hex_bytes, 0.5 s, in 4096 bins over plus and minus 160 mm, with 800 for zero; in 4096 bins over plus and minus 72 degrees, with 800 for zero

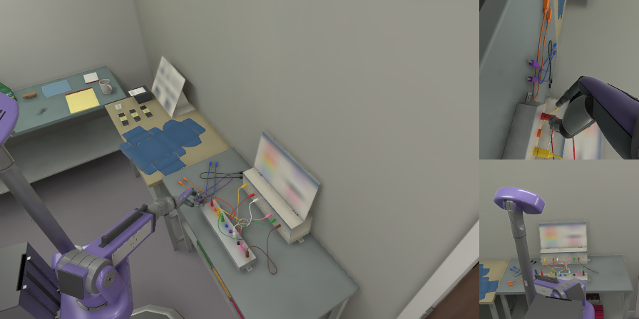R -230 1315 1041, 86 51 -2, 12 -16 98, 8, tips 15 29 122, 15 67 123, 6 36 86, -9 31 78, -18 32 70. Base. Camera 1392, -2 70 71, 100 3 0

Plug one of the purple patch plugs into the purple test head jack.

7FF7FE809800800800EAA8008008008008008008008008008008008008008008007AAA7C800
